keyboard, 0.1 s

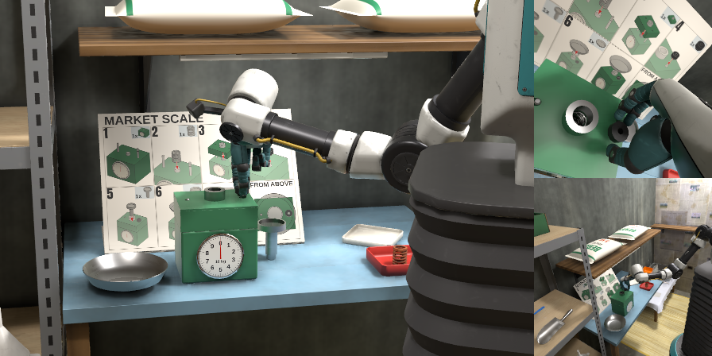R -42 451 1636, 1 100 0, -8 0 100, 32, tips 15 23 124, 24 70 125, 6 70 125, -10 40 61, -21 40 57. Base. Camera 620, 0 26 97, 100 -1 0

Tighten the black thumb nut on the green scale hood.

> q12 little -1 0 1
